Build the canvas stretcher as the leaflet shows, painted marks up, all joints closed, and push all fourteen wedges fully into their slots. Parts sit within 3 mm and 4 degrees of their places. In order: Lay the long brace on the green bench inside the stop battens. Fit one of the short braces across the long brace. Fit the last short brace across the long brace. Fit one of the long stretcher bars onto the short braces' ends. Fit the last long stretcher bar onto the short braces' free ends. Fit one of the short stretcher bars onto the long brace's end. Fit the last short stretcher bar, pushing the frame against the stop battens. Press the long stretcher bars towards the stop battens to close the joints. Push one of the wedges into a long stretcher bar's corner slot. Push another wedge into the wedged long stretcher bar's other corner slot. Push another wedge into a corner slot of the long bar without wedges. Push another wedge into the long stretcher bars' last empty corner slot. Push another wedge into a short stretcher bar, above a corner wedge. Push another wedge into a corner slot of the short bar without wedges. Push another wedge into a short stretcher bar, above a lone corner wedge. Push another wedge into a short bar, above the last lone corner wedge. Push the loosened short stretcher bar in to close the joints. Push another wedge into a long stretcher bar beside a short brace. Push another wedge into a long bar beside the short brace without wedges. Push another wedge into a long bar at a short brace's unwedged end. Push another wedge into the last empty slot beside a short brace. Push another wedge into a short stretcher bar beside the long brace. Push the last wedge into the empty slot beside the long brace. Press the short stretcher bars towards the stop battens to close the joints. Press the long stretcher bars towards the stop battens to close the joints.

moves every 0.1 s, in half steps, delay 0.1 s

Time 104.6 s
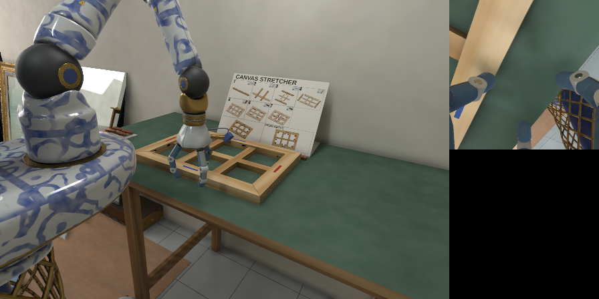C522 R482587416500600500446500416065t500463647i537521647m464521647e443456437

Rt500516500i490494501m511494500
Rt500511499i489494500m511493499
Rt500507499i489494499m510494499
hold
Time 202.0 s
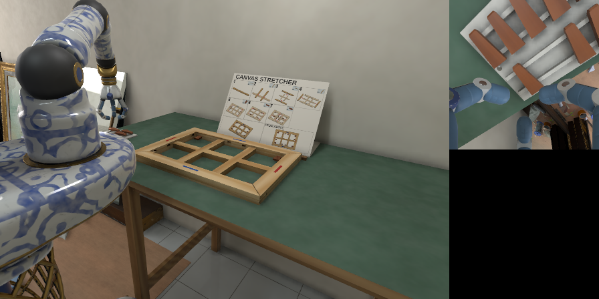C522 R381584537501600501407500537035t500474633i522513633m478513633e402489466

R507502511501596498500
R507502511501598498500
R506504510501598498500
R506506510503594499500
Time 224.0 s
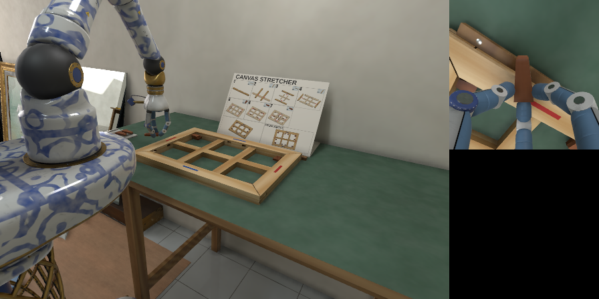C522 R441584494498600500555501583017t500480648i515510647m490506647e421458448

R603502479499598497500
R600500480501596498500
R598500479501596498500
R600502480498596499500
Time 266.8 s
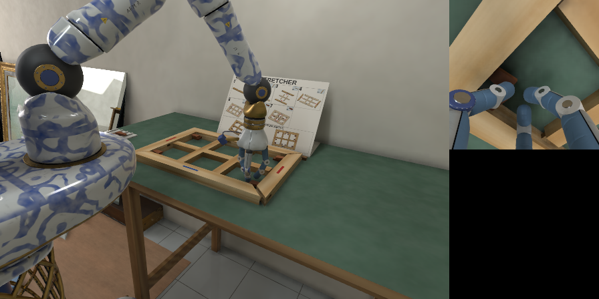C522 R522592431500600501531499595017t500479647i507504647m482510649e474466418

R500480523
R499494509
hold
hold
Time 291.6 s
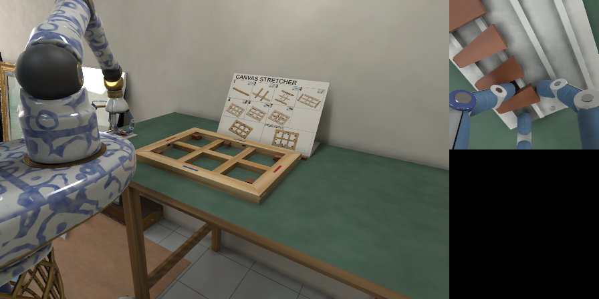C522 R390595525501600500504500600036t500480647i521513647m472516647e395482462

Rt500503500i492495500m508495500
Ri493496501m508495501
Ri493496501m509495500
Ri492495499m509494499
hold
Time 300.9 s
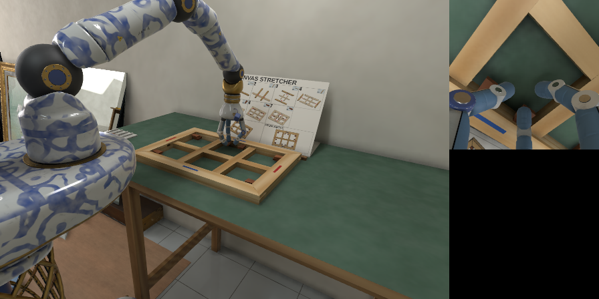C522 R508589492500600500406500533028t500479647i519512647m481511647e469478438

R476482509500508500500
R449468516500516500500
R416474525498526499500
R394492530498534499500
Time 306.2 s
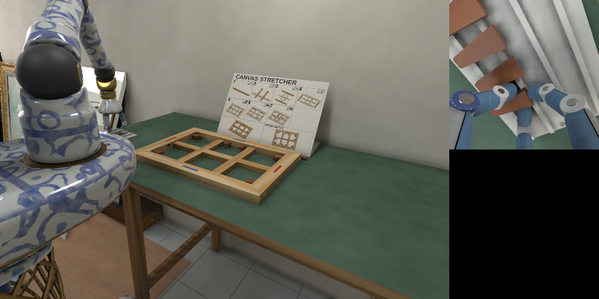C522 R386595518501600499504501600018t500482647i511506648m483510648e393478459

Rt500504498i488493493m514491493
Rt500507497i488494493m515490492
Rt500509496i487496492
hold
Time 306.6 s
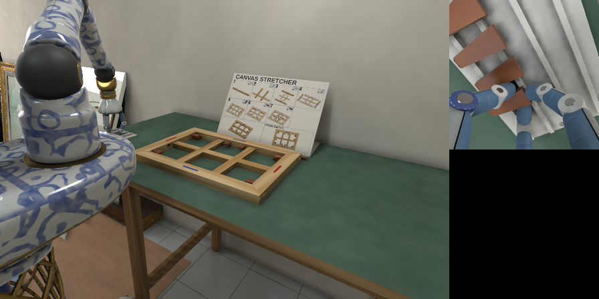C522 R386595518501600499504501600015t500480647i510504647m486508647e393478459

hold
hold
hold
hold
R501504503
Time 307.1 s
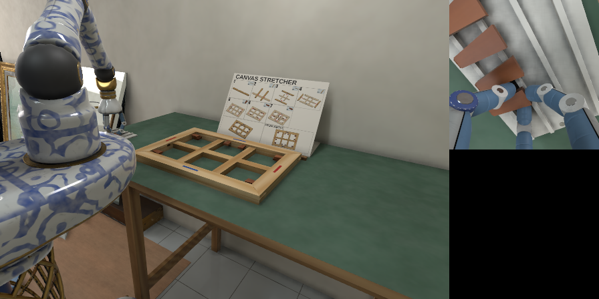C522 R386595518501600499504501600015t500480647i510504646m486508647e393478459

hold
hold
R504468500500502500500t500503499i499501500m501499499
R513440494500508500500t500502500
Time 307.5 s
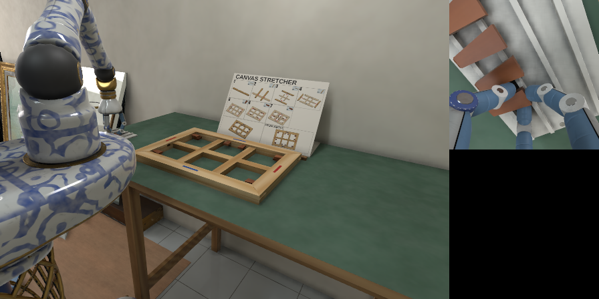C522 R386594518501600499505501600015t500480647i510504646m486508647e393478459

R543444474500524500500i499500500
R578470455500542500500t500501500
R601488443500554500500
R612498436498560499500m503499499
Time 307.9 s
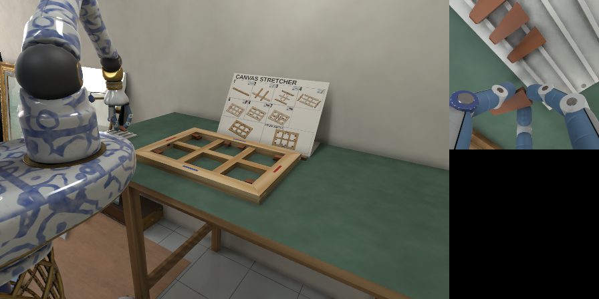C522 R398584511501600500527500596018t500480648i511505647m484509648e397467453

R617502432497562501500
R617502432497562501500
R617500432498562499500
R615502431498562499500e541482485
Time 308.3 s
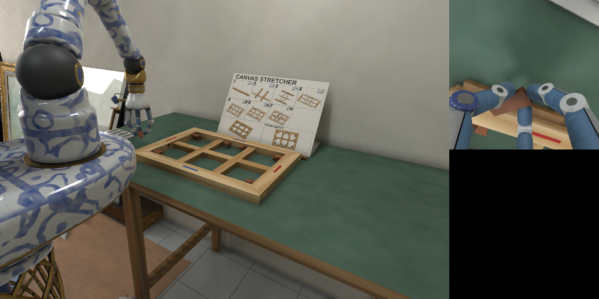C522 R427584494500600499572501570018t500480648i511505647m485510648e410458447

R617502432498562499500
R617500432498562499500
R618500430498562499500
R617502432497562501500
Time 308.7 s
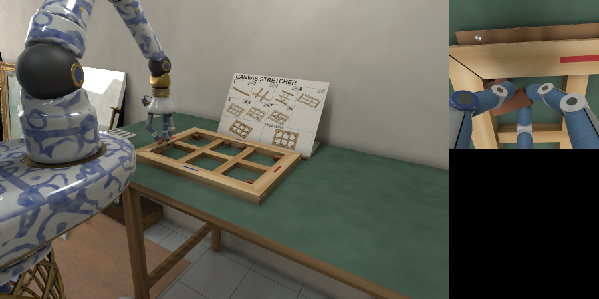C522 R452584479499600499595501530018t500480648i511505647m485510648e421455444

R612502436498558499500
R602502442498554499500
R589504448498548499500
R574510458498540499500
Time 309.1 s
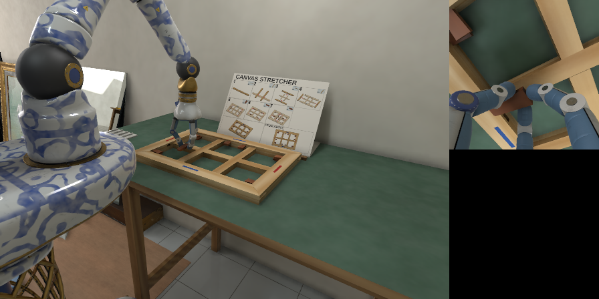C522 R475584466498600499599502489018t500480648i511505647m485510648e433457443

R551530472498528499500
R530548485498514499500
R512536495
R502512501501502498500
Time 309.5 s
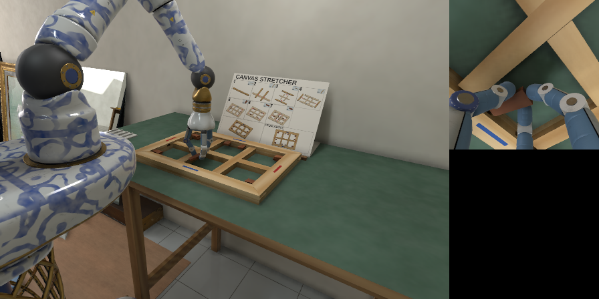C522 R483591461498600498597502476018t500480648i511505647m485510648e440461445

hold
hold
hold
hold
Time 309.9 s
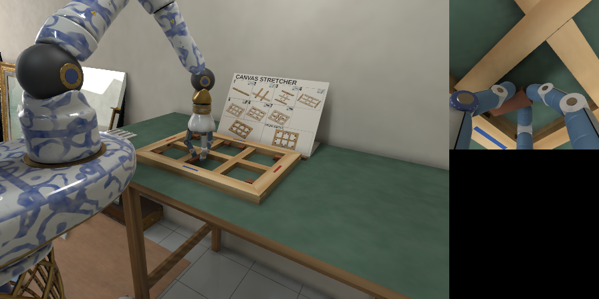C522 R483592461498600499597501475018t500480648i511505647m485510648e441462445

hold
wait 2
R496508495501498503500
R491514488501496505500
R491512488
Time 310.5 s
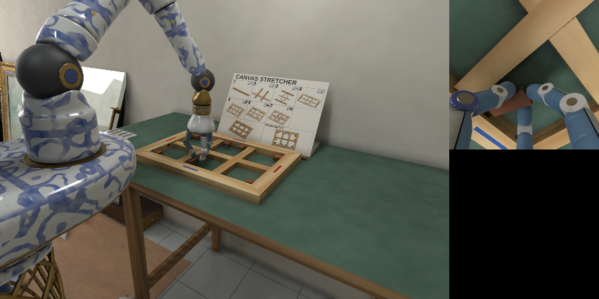C522 R482593460496600499597503477018t500480648i511505647m485510648e443462445

R491508492
R491504495
R491502495
R491502492503500499500
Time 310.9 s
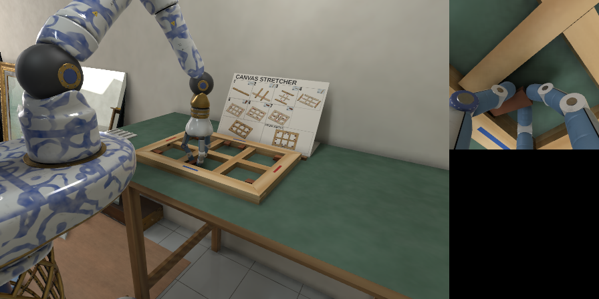C522 R480594458496600500597504477018t500480648i511505647m485510648e443461444

R491502492505500496500
R491500492
R491500495
hold
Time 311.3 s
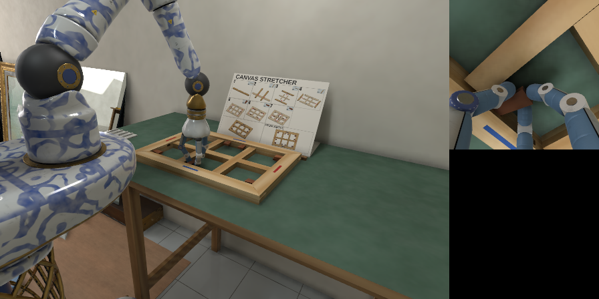C522 R478594456498600502597502477018t500480648i511505647m485510648e444459442

hold
hold
Rt500499500i501501500m499501500
hold
Rt500498500i501501500
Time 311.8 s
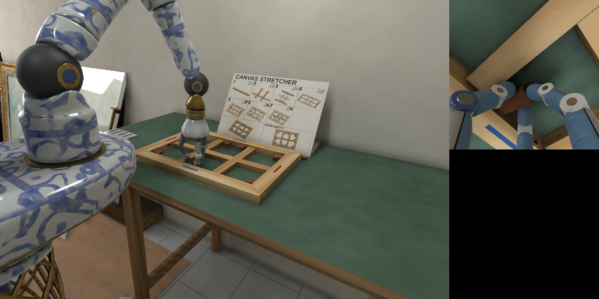C522 R478594455498600502597503477019t500479648i512506647m484511648e444459442

Ri501501500m499501500
hold
Ri501501500m498500500
Ri501501500
Ri501501500
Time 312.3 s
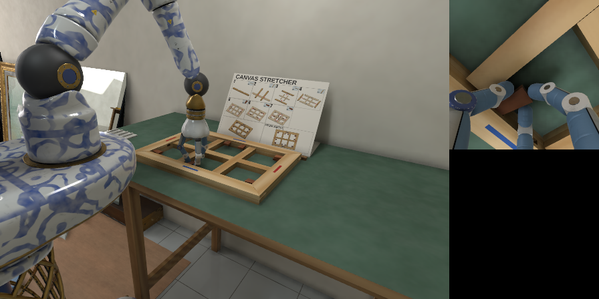C522 R478594455498600502597503477023t500478648i513507647m482511648e444460442

Ri501501500m499500500
Ri501501500m499501500
Ri501501500
hold
R499498502i505503500
R498488503
R501478505500502500500
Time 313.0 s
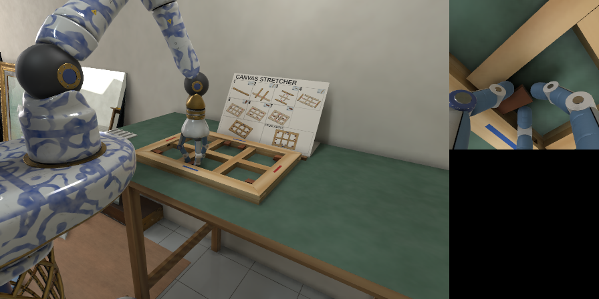C522 R478593455498600502597502477027t500478648i517510647m481512648e443459441

R521480512498506496500t500500499m500500499
R541492517496512495500t500501499i501501499
R537506512497514498500m499500499
R524514503498514499500
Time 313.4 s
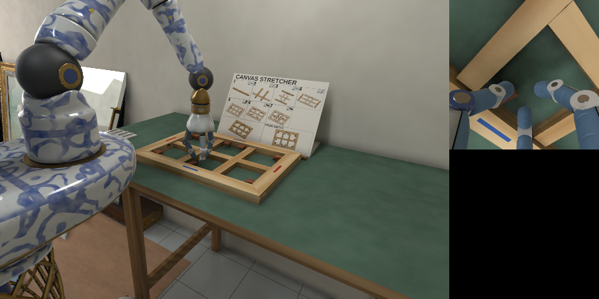C522 R484591458500600500595500470028t500478647i519511647m481512647e442460443

R511518497
R503520499
R496514500
R492506498
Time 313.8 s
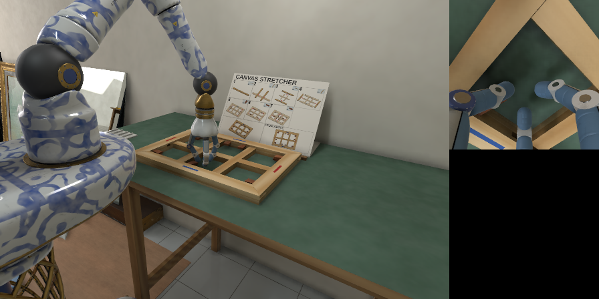C522 R486594457500600500594500467029t500478647i519511646m480512647e444463445

R492500498
R491498499
R488498500
R489500498
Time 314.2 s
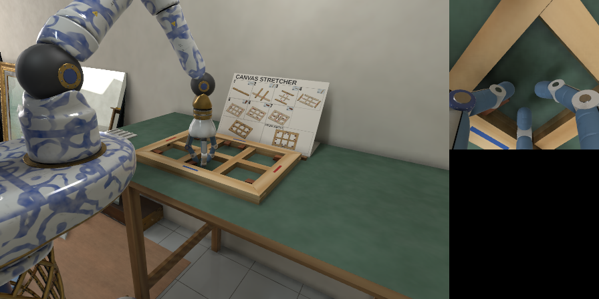C522 R484594456500600500594500467029t500479647i519511646m480512647e444462444

R492500498
R495500497
R495500497
R497500498
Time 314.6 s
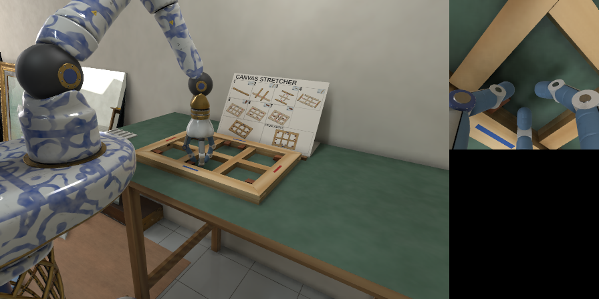C522 R482594455500600500594500467029t500479647i519511646m480512647e443461443

R498500499
hold
R501496503t500501499
R506492506
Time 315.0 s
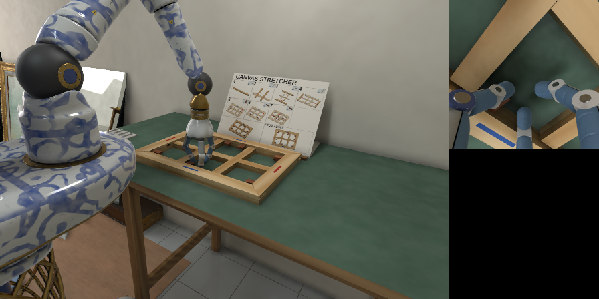C522 R482594454500600500594500467028t500479647i519511646m480512647e443461443

R518480506
R526472504
R518480501t500499501
R506494501
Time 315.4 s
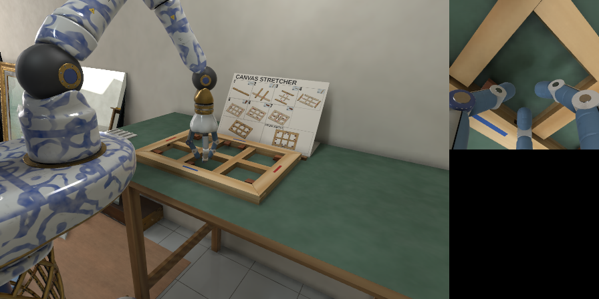C522 R486589455500600500594500467028t500479646i519511646m480512647e442459442

hold
hold
R478482510500480500500
R451466520500454500500
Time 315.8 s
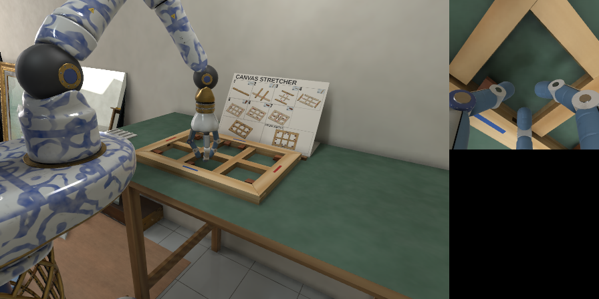C522 R485588456500600500596500472029t500479647i519511646m480512647e441458441

R424472530500430500500
R409492537500414500500
R402502540499408502500
R400502539499406502500e460488497
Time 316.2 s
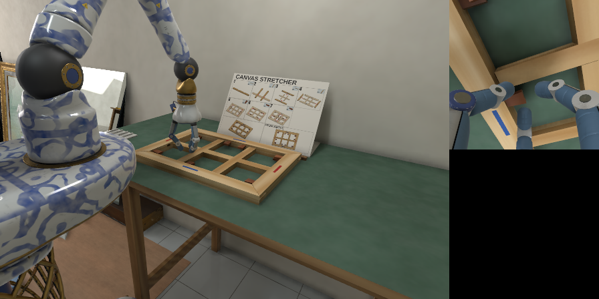C522 R469584461500600501597499522029t500479647i519511646m480512647e434452437

R399500540500406500500e459490499
R399500540500406500500
R400500539499406502500
R402500540499406502500
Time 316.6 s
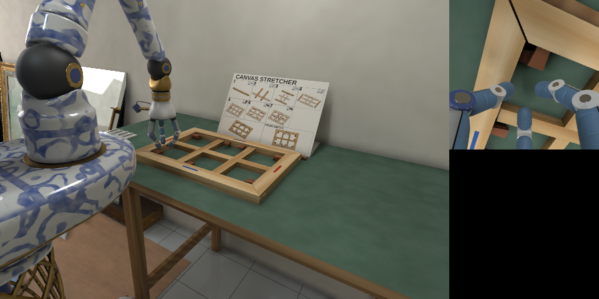C522 R447584469501600500559499581029t500479647i519511646m480512647e425450437

R401502541499406502500
R399502540499406502500
R400502539499406502500
R402500540499408502500
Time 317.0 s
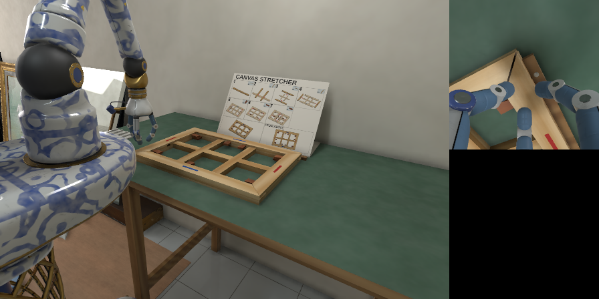C522 R425584477500600500491500600029t500479647i519511646m480512647e418450438

R402502540499408502500
R402502540501406503500
R401502541501406503500
R402500540499408502500
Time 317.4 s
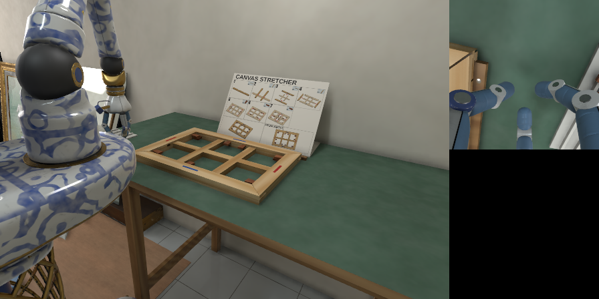C522 R401584486500600500422500563029t500479647i519511646m480512647e411454443

R404502541500410500500
R405502539500410500500
R405502539499410502500e472530528
R405502539497412501500e472534528
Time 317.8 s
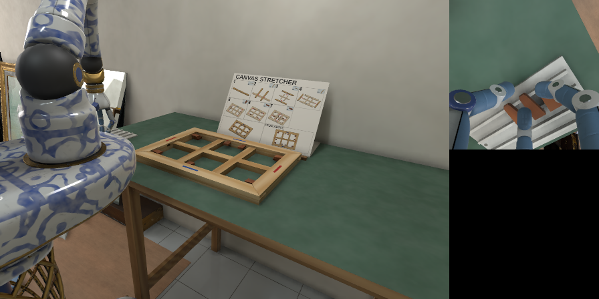C522 R383584493501600499400501508029t500479647i519511646m480512647e407458447

R414508535498420499500
R432512529500436500500
R462510517502462501500
R487504506
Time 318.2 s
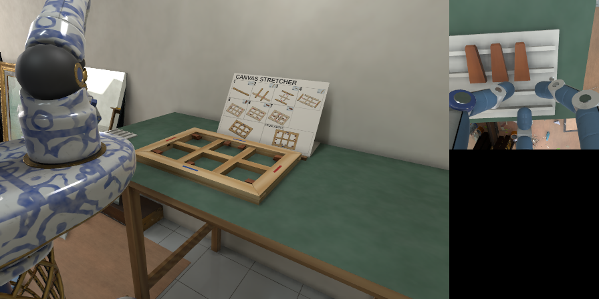C522 R366585499502600499411501454029t500479647i519511646m480512647e401467454

hold
hold
Ri508505500m498500500
hold
